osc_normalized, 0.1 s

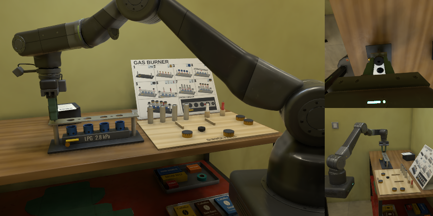R 385 643 113, 0 0 -100, 97 25 0, 27. Base. Camera -409 337 325, 97 -6 -24, -6 -100 -1

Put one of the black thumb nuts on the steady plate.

[0.000, 0.002, -0.003, 0.000, 0.000, 0.000, 0.68, 0.000, 0.000, 0.000]
